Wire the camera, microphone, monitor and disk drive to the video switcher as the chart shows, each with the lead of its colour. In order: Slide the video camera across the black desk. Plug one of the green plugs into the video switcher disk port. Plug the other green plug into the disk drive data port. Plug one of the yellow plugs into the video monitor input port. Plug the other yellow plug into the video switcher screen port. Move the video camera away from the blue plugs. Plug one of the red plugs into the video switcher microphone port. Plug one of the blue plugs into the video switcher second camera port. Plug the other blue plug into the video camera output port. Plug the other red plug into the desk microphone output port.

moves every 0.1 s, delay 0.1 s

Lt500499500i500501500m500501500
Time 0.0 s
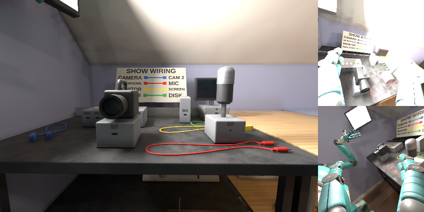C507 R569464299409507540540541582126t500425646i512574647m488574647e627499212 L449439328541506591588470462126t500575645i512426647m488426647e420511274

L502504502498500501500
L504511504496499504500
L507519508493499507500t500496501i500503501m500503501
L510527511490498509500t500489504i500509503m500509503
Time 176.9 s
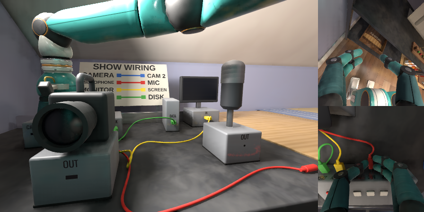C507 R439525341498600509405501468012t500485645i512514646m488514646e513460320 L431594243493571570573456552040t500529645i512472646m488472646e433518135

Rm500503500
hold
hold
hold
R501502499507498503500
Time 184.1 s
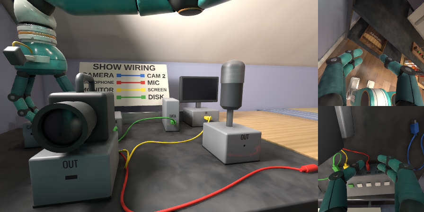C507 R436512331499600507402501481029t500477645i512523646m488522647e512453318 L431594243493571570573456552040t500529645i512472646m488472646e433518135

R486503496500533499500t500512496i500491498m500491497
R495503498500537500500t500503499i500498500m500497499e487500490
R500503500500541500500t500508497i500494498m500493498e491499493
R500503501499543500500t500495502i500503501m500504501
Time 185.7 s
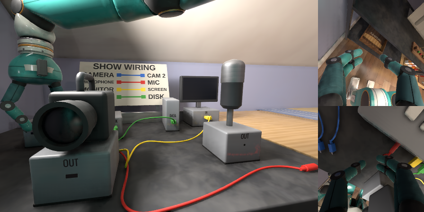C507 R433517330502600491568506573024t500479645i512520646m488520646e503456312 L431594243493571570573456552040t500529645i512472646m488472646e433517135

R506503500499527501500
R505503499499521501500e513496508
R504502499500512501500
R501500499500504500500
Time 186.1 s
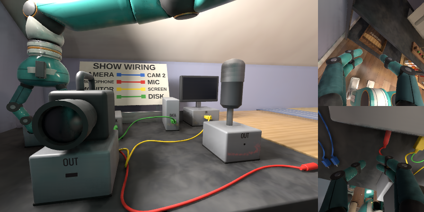C507 R436518330497599490589507545024t500479645i512520646m488520646e509455317 L431593243493571570573456552040t500529645i512472646m488472646e433517135

R500499500
hold
B500500501
B499500510
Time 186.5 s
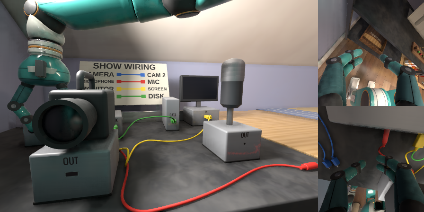C507 R436518330497599490590507544024t500479645i512520646m488520646e510454318 L431593243493571570573456552040t500529645i512472646m488472646e433517135

B498501525
B497501542
B497501556
B496501564
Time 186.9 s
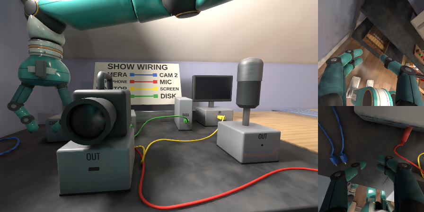C507 R436518330497599490590507544024t500479645i512520646m488520646e513454318 L431593243493571570573456552040t500529645i512472646m488472646e432517137

B496501565
B496501560
B497501550
B498501536
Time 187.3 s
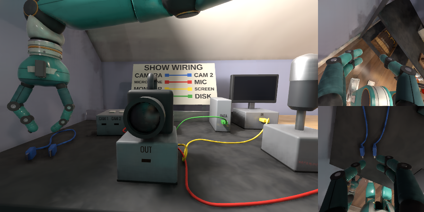C507 R436518329497599490590507544024t500479645i512520646m488520646e512454318 L431593243493571570573456552040t500529645i512472646m488472646e432517137

B499501518
hold
hold
hold
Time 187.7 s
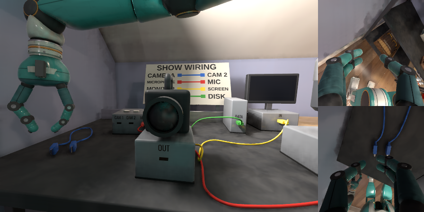C507 R436518330497599490590507544024t500479645i512520646m488520646e510454318 L431593243493571570573456552040t500529645i512472646m488472646e433517135

hold
hold
hold
Re499489497
Re496482494 Le500500500
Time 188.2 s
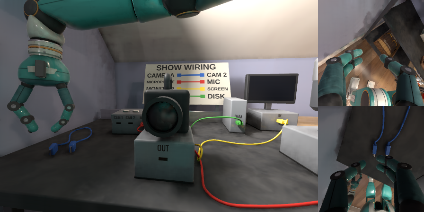C507 R436518329497599490590507544024t500479645i512520646m488520646e510454318 L431593243493571570573456552040t500529645i512472646m488472646e433517135

Re495480492 Le501500500
Re495481491
R500499500e495481490
Re493484490
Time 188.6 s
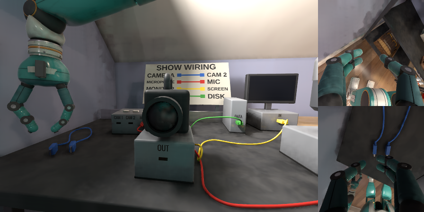C507 R436518329497599490590507544024t500479645i512520646m488520646e508446315 L431593243493571570573456552040t500529645i512472646m488472646e433517135

Re492484488
R500500500e491485487
Re491486487
R499499501501499500500e492489488
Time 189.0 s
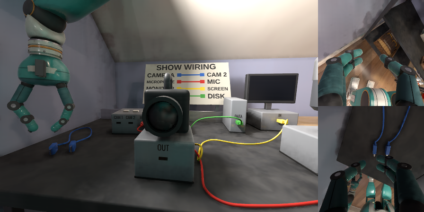C507 R436518329497599490590507543024t500479645i512520646m488520646e505439310 L431593243493571570573456552040t500529645i512472646m488472646e433517135

Re495494492
R500500500500500500500
hold
hold
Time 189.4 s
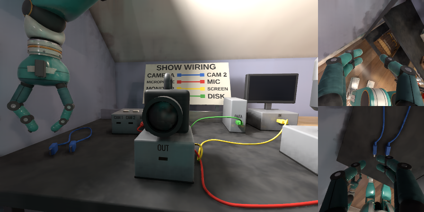C507 R436518330497599490590507544024t500479645i512520646m488520646e503436306 L431593243493571570573456552040t500529645i512472646m488472646e434517135

hold
R506504505498501506500t500501500i500499500m500499500e517498513
R512508509496502512500t500508497i500494498m500494498e536498526
R517511513495503517500t500504500i500496500m500496500e550504535
R518512514495504520500t500507498i500495499m500494499e558511536
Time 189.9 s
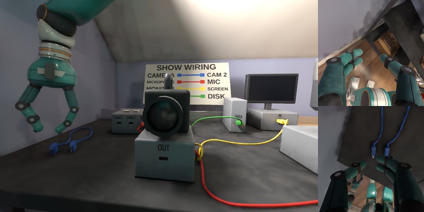C507 R438519331489599488589516542021t500481645i512519646m488519646e510436312 L431593243493571570573456552040t500529645i512472646m488472646e434517135

R519512515494504521500t500499502i500500501m500500501e561521534
R519512515494504520500t500502501i500497501m500497501e559527528
R517514513495503517500t500502502m500497501e547525519
R512515509497503513500i500496500e533522512
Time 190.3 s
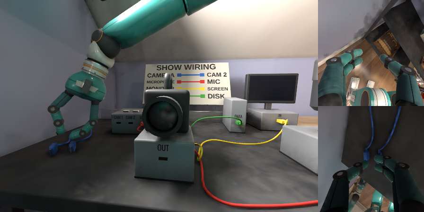C507 R445524337460590482583544534013t500485645i512516646m488515646e534443326 L431593243493571570573456552040t500529645i512472646m488472646e433517135

R506512505t500507497i500495498m500494498e515514506
R502509501499500502500t500501500i500498500m500499500e503507502
R499504500t500499500e499504501
R500503500e500502500
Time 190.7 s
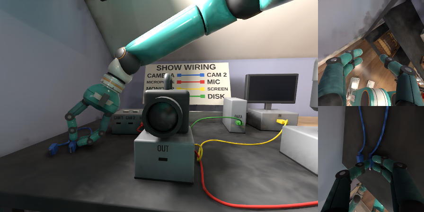C507 R448529339449584480578555531003t500490644i512511646m488510646e543450329 L431593243493571570573456552040t500529645i512472646m488472646e433517135

hold
hold
R500502500
R500504500t500499500i500501500m500501500
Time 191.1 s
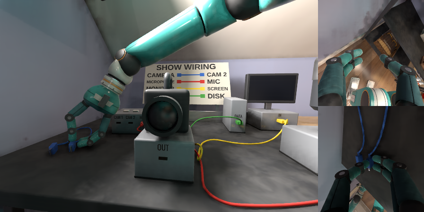C507 R448529339449584480578555531007t500488645i512511647m488511647e542450329 L431593243493571570573456552040t500529645i512472646m488472646e433517135

R498504499500500499500
R496503498501500498500t500497500i500503500m500503500
R495503497502500496500
R495504497502500494500t500495501i500503500m500503500
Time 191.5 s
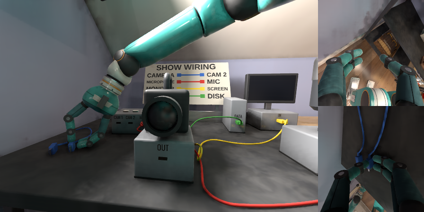C507 R447530339449584480578554531009t500486645i512512647m488512647e541450329 L431593243493571570573456552040t500529645i512472646m488472646e433517135

R495504497503500491500
R494504497504500488500t500497500i500502500m500502500
R494503497505500485500i500502500
R494503497507500484500i500502500m500502500
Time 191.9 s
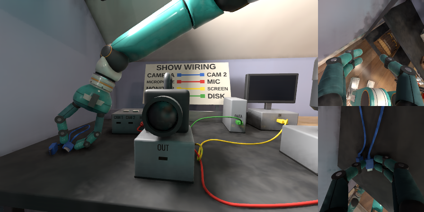C507 R445531338460590484584544533019t500480646i512515647m488515647e533446326 L431593243493571570573456552040t500529645i512472646m488472646e433517135

R494502497508501483500t500501500
R493503497507501482500i500503501m500503501
R493503497507500481500t500501500m500504501
R494504497507500482500
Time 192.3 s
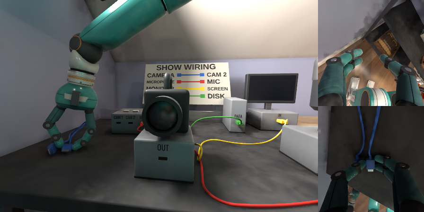C507 R444532338483598494592518536019t500480646i512517646m488516646e518443319 L431593243493571570573456552040t500529645i512472646m488472646e433517135

R496504498505500489500i500502500
R499503499502500496500
hold
Ri500499500
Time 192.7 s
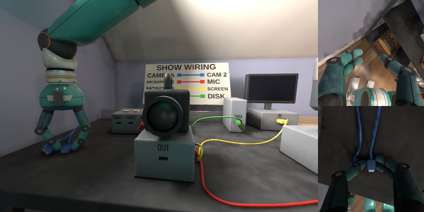C507 R442532337500600500593500537021t500480646i512519647m488518646e507444313 L431593243493571570573456552040t500529645i512472646m488472646e434517135

R500502500t500501500i500499500
hold
Rt500505500i500496500m500497501
R500502501t500505500i500495500m500496500
R500501501t500505500i500495500m500495500
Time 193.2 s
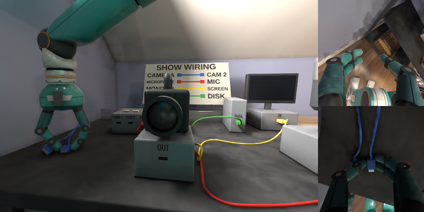C507 R442532337500600500593500537019t500482646i512518647m488518647e507444313 L431593243493571570573456552040t500529645i512472646m488472646e433517135

R499496501t500506497i500495498m500495498e499496498
R500490501t500518491i500486494m500486494e501492498
R499483500t500529484i500477489m500478490e502490498
R500482500t500532481i500474487m500475488e502490498
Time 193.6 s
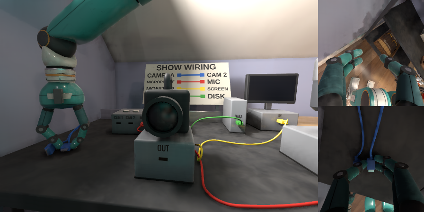C507 R442530337500600501593500537015t500484645i512516647m488516646e507443312 L431593243493571570573456552040t500529645i512472646m488472646e433517135

R500488500i500477489m500475488
R500495500t500527484i500480490
hold
Rm500473487
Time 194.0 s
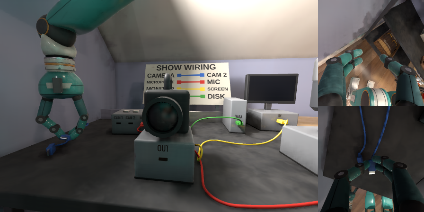C507 R442525337500600500593500537007t500490643i512510645m488516647e508440312 L431593243493571570573456552040t500529645i512472646m488472646e433517135

hold
R500501500
R503505501
R506510502
R508513503
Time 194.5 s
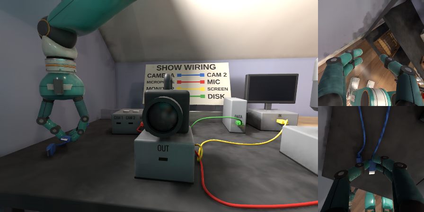C507 R443527338500600500593500537007t500489643i512510645m488518647e508440312 L431593243493571570573456552040t500529645i512472646m488472646e433517135

R508513503t500526485
R505509502t500519490i500486493m500478490
R502505500t500504498i500498499m500490496
R501504499t500493502i500506502m500499499
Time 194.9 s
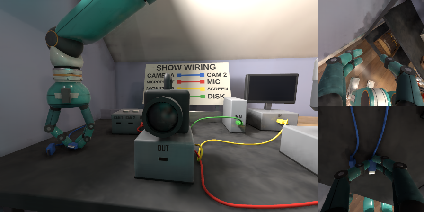C507 R446531338500600500593500537008t500489643i512510645m488518648e510442314 L431593243493571570573456552040t500529645i512472646m488472646e433517135

R501504499t500491503i500508502m500500499
R501504499t500492502i500510502m500500499
R501503500t500494501i500509502
R500502500t500499500i500503501
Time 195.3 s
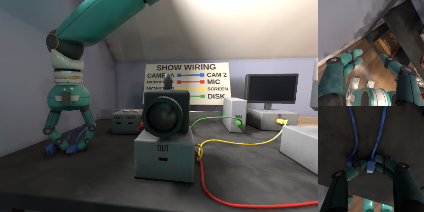C507 R446532338500600500593500537020t500480646i512518646m488518646e510442314 L431593243493571570573456552040t500529645i512472646m488472646e433517135

Ri500499500
Ri500499500
Rt500505499i500496499m500497500
Rt500509497i500493498m500494498
Rt500509497i500493498m500493498
Rt500503499i500498499m500497499
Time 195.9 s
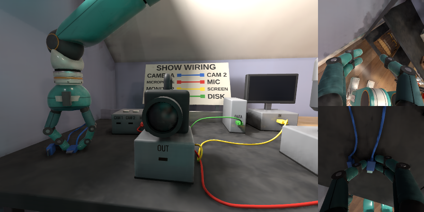C507 R446532338500600500593500537016t500483645i512516646m488516646e510443314 L431593243493571570573456552040t500529645i512472646m488472646e433517135

Rt500497501i500503501m500500501
hold
Rt500502500i500499500m500498500
Rt500513495i500491497m500490497
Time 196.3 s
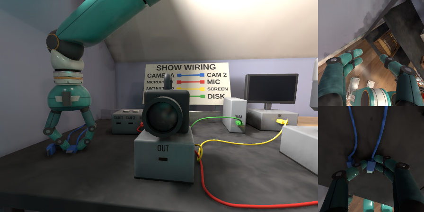C507 R446532338500600500593500537017t500482645i512516646m488516646e510443314 L431593243493571570573456552040t500529645i512472646m488472646e433517135

Rt500524488i500482492m500481492
Rt500530483i500477490m500475489
Rt500528484
hold
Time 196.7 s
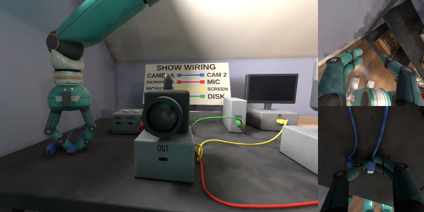C507 R446532338500600500593500537010t500487643i512512645m488516646e510443314 L431593243493571570573456552040t500529645i512472646m488472646e433517135

Ri500480490m500474488
hold
hold
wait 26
R500497500
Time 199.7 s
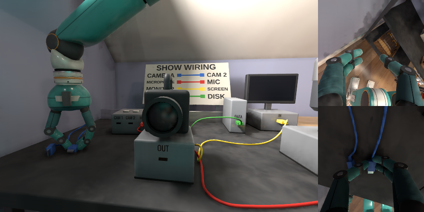C507 R446532338500600501593500537009t500487643i512511644m488516646e510443314 L431593243493571570573456552040t500529645i512472646m488472646e433517135

R500491500
R500484500
R501482500500498500500
R504485501502487499500
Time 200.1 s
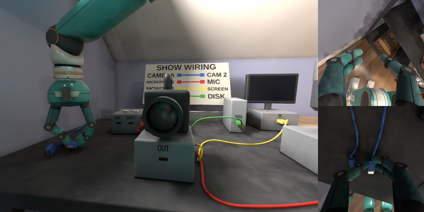C507 R446529338500600500593500537008t500488643i512510644m488516646e511441314 L431593243493571570573456552040t500529645i512472646m488472646e433517135

R508490503504474499500e509489501
R511494503505468500500e514489504
R512495503505467500500e517489505
R512495503505467500500e518491506
